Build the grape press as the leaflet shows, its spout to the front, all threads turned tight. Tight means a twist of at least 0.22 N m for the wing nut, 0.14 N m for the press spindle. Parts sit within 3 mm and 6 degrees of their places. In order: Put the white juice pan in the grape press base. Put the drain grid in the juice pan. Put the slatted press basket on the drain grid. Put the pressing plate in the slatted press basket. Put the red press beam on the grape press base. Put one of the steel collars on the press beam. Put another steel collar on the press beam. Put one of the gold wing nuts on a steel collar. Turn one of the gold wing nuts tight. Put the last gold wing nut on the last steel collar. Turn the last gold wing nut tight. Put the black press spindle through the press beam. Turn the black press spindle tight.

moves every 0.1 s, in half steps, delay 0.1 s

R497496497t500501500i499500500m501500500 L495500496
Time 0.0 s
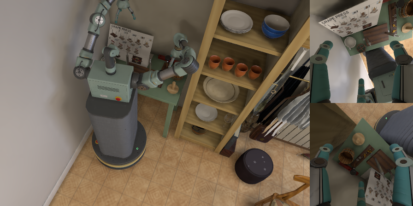C557 R559836565500600500401500516142t500418647i571541647m429541647e567766496 L458791635500600500599500484142t500582647i571459647m429459647e418764586

R492484490504496495500t500509500i492496500m508496500
R482464476509488489500t500512500i490494500m510494500
R472434450517480477500t500511500i491494500m509494500
R464402420526472463500t500508499i491495499m509495499
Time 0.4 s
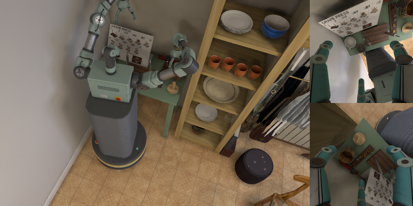C557 R558834564503600503401502513128t500428647i562536647m438536647e567766494 L458791635500600500599500484142t500582647i571459647m429459647e418764586

R468386391535474452500t500506500i491495500m509495500
R479382372541478448500t500505500i491495500m509495500 L494498493
R498390365546488453500t500506500i490494500m510494500
R519402363552500462500t500507500i490494500m510494500
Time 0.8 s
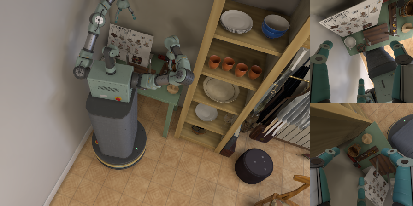C557 R555819551522596519402522503110t500435647i553531647m447531647e557765471 L457791635500600500599500484142t500582647i571459647m429459647e418764586

R535414366556510473500t500508500i490494500m510494500
R554426368561516486500t500508500i490494500m510494500
R569436369565520497500t500508500i490494500m510494500
R582450368567522508500t500508500i490494500m510494500e493702413
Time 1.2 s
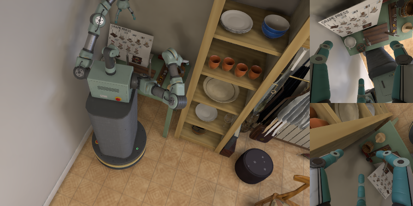C557 R561803529539579548408536516083t500445647i541523647m459523647e548784442 L458791635500600500599500484142t500582647i571459647m429459647e418764587

R593468369567524517500t500508500i489494500m511494500e511708448
R593484384561520521500t500511500i489494500m511494500e517682477
R579498409548516520500t500512500i489494500m511494500e513638491
R556504440531510514500t500512500i490494500m510494500
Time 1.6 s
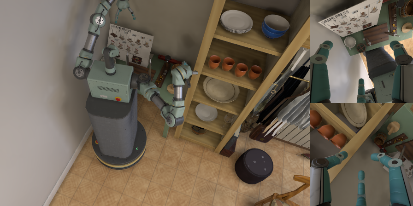C557 R575798511540561568409519536057t500456647i529517647m471517647e548815430 L458791635500600500599500484142t500582647i571459647m429459647e418764587

R528502467516506507500t500512500i495497500m505497500
R509500484t500513500i496497500m504497500
R501498494i499499500m501499500
Rt500505498i490494496m510494496
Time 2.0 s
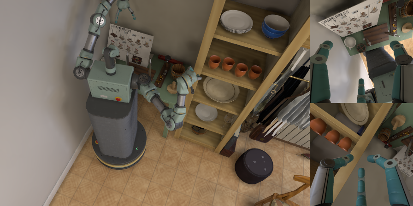C557 R580799505539556573409511540036t500471647i521512647m479512647e548827430 L458791635500600500599500484142t500582647i571459647m429459647e418765587

Rt500503500i499500500m501500500
Rt500506498i493496497m507496497
Rt500512496i489494494m511494494
Rt500499500i501501500m499501500
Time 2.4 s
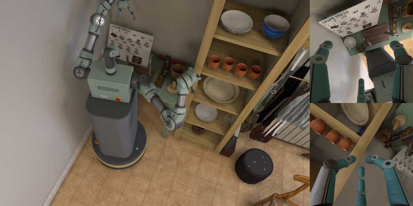C557 R580799505539556573409511541024t500478646i516509645m484509645e548827430 L458791635500600500599500484142t500582647i571459647m429459647e418765587

R495494498t500497502i506504503m494504503
R494492495
hold
hold
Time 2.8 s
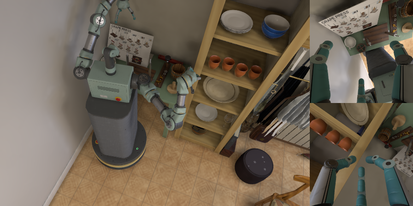C557 R580798505539556573409511541027t500477646i518511646m482511646e548827430 L458791635500600500599500484142t500582647i571459647m429459647e418765587

Ri501500500m499500500
hold
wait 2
B499495497
B497486493
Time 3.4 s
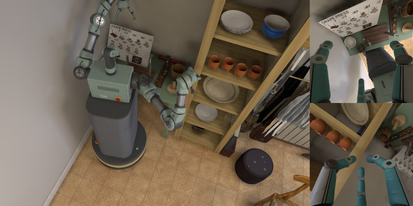C557 R580798505539556573409511541030t500477647i520511647m480511647e548826429 L458791635500600500599500484142t500582647i571459647m429459647e418765587

B495476488
B494468484
B492459479
R506502496 B490452476
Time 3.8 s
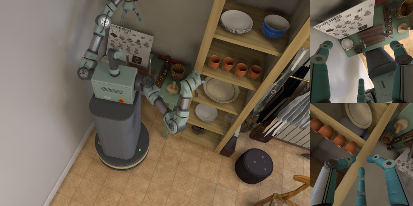C557 R589798496542556571411511544030t500477647i520511647m480511647e553826423 L471791631500600500598500481142t500582647i571459647m429459647e429765584

B489446473
B488443471
B487440469
B487438468
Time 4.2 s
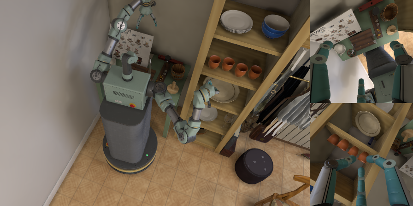C557 R610798476548556568415511551030t500477647i520511647m480511647e567827408 L503791620500600500596500473142t500582647i571459647m429459647e455764577

B487438468
B488439469
B488442470
B489447473
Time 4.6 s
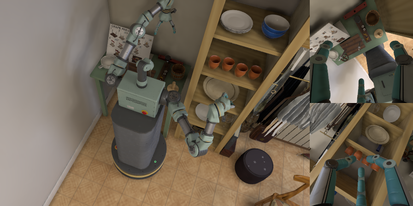C557 R631798452553556564419511558030t500477647i520511647m480511647e581826387 L537791604500600500593500464142t500582647i571459647m429459647e485765566

B490453476
B492460480
B494468483
B496478488
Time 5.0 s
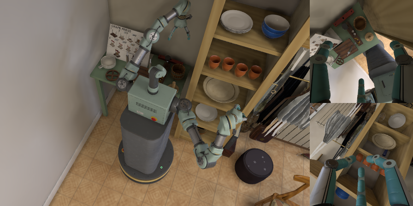C557 R643798434557556560423511563030t500477647i520511647m480511647e591826370 L559791592500600500591500459142t500582647i571459647m429459647e508764556

B497487493
hold
hold
hold
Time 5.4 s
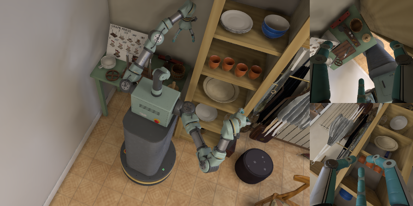C557 R647798428559556559424511565030t500477647i520511647m480511647e594826364 L567791587500600500590500457142t500582647i571459647m429459647e515765552

hold
hold
hold
hold
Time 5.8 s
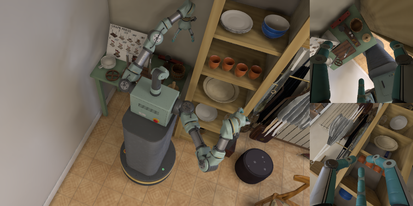C557 R647798428559556559424511565030t500477647i520511647m480511647e595826365 L567791587500600500590500457142t500582647i571459647m429459647e515765552

hold
hold
L481500502500498500500
L468504507500494500500
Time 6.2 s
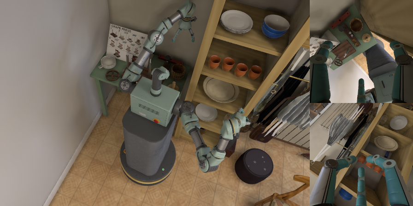C557 R647798428559556559425511565030t500477647i520511647m480511647e595826364 L567791587500600500590500457142t500582647i571459647m429459647e515765552

R499498497 L442518515500488500500
L417536523500484500500
L391558532501480498500
L370574539501478498500
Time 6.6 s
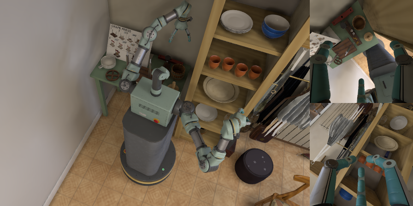C557 R647798427558556559424511565030t500477647i520511647m480511647e595826365 L558794590499600500593501462142t500582647i571459647m429459647e505762557

L358586545501474498500
L352594545500474500500
L352596545500472500500
L350598544500474500500
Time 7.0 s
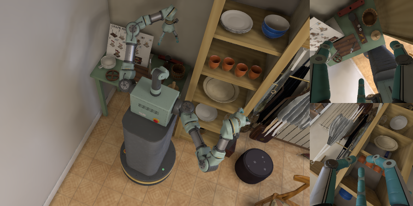C557 R647798428559556559424511565030t500477647i520511647m480511647e595826365 L537808597500600500597500475142t500582647i571459647m429459647e478766569

L349598546500474500500
L349600547500474500500
L349600547498474499500
L349600546498476499500
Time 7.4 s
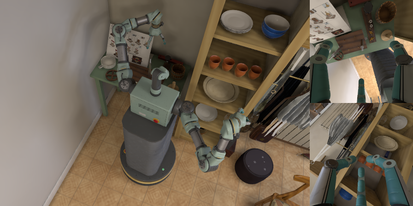C557 R647798428559556559424511565030t500477647i520511647m480511647e595827365 L514823605500600500599500489142t500582647i571459647m429459647e454776575

L351600546500476500500
L351600546500476500500
L351600546500476500500
L351600546500476500500
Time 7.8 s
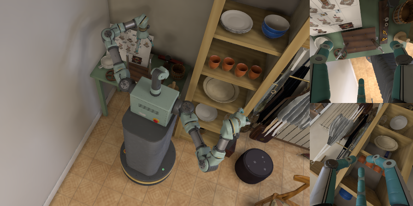C557 R647798428559556559424511565030t500477647i520511647m480511647e595827365 L492839612501600500600499502142t500582647i571459647m429459647e435788575

L351600546499476502500
L353600547501476503500
L354602545501476503500
L354602545502476501500
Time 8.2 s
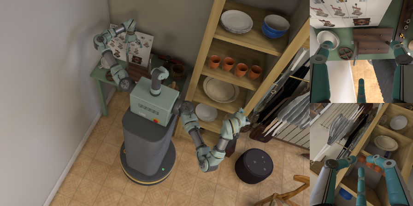C557 R647798428559556559425511565030t500477647i520511647m480511647e595827365 L469855620500600500599500515142t500582647i571459647m429459647e421799571

L354604545500474500500
L354604545500474500500
L357606544500474500500
L357606544502474501500
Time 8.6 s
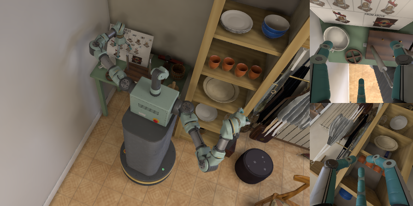C557 R647798428559556559425511565030t500477647i520511647m480511647e595826365 L449869626501600499596500527142t500582647i571459647m429459647e412810567

L362606542502474501500
L367606540502474501500
L388598534502478501500
L413584526502484501500
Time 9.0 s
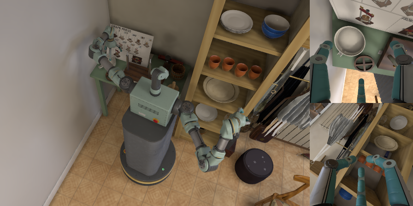C557 R647798428559556559425511565030t500477647i520511647m480511647e595826365 L425888634501600499591500541142t500582647i571459647m429459647e410817567

L444564516502490501500
L468546507
L487530500
L496518498
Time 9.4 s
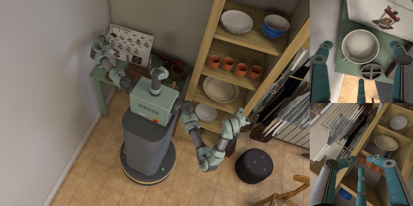C557 R647798428559556559425511565030t500477647i520511647m480511647e595826365 L416899637501600499589500547142t500582647i571459647m429459647e412823569

L501510498
hold
hold
hold
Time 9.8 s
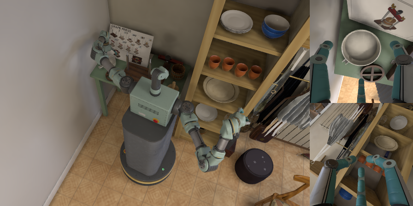C557 R647798428559556559425511565030t500477647i520511647m480511647e595826365 L416901637500600500588500547142t500582647i571459647m429459647e412824569

hold
hold
hold
L500492496
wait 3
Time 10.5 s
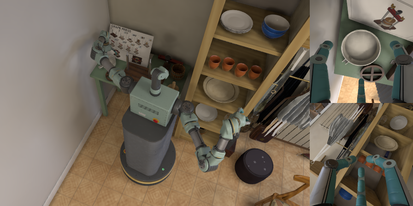C557 R647798428559556559425511565030t500477647i520511647m480511647e595826365 L416901637501600500588500547142t500582647i571459647m429459647e412824569

hold
L501520498499496502500
L499544497501494503500
L499568497501492503500
L498576499
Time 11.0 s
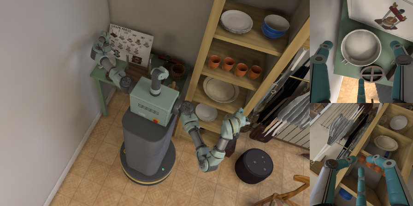C557 R647798428559556559425511565030t500477647i520511647m480511647e595826365 L416903637500600500588500548142t500582647i571459647m429459647e413825570

L498568499
L499554497
L501532498
hold
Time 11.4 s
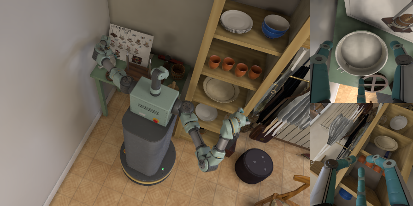C557 R647798428559556559425511565030t500477647i520511647m480511647e595826365 L416915637499600500587501550142t500582647i571459647m429459647e415830571

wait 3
Lt500495500i496503500m504503500
hold
Lt500495500i496502500m504502500
Lt500496500i496502500m504502500
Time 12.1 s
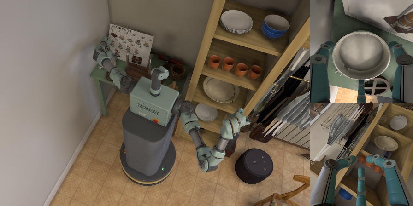C557 R647798428559556559425511565030t500477647i520511647m480511647e595826365 L416917637499600500587501550139t500577647i567462647m433462647e415832572

Li496502500m504502500
hold
Lt500497501i494503502m506503502
Lt500491503i487508504m513508504
Lt500486503i480511504m520511504
Lt500486503i481511504m519511504
L501488498
L501474498
L501446498m518510503
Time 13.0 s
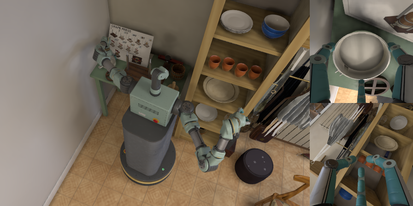C557 R647798428559556559425511565030t500477647i520511647m480511647e595826365 L416917637499600500587501550132t500575647i564464647m436464647e415832572

L502410496
L504376495
L510348493500498500500e477432478
L518334490500496500500e481426480
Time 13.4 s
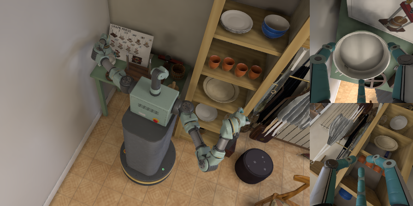C557 R647798428559556559425511565030t500477647i520511647m480511647e595826365 L416909637499600500587501550132t500575647i564464648m436464648e412826570

L526328486500494500500e483430479
L538328480500492500500e488436483
L549332474500490500500e492438483
L565340468500486500500e500436487
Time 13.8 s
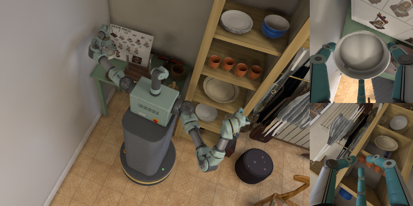C557 R647798428559556559425511565030t500477647i520511647m480511647e595826365 L419881636499600501585500552132t500575647i564464648m436464648e409816566

L579348461498484499500e505440489
L596362454497480501500e511442494
L613378446497478501500e515446496
L627396439499476502500
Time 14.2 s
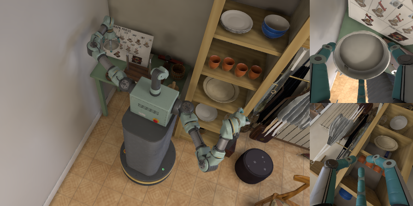C557 R647798428559556559425511565030t500477647i520511647m480511647e595826365 L430858631500600500581500559132t500575647i564464648m436464648e409807564

L638416433500474500500
L644436430500474500500
L650456428500472500500
L652478427498472499500
